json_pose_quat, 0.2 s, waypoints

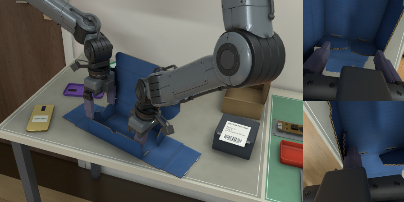R 67 -76 846, 4 17 -98, 98 -19 0, 0. L 145 103 875, -2 0 -100, -98 18 2, 94. Base. Camera -644 -406 1540, 76 32 -57, 40 -91 3
{"right": {"position": [0.067, -0.076, 0.846], "rotation": [0.055, -0.769, -0.633, -0.068], "gripper": 0.000}, "left": {"position": [0.145, 0.103, 0.875], "rotation": [0.006, 0.640, -0.769, -0.008], "gripper": 0.094}, "base": [0.000, 0.000, 0.000]}

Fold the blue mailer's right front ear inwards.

{"right": {"position": [0.067, -0.080, 0.845]}, "left": {"position": [0.145, 0.104, 0.867], "rotation": [0.003, 0.643, -0.766, -0.005]}}
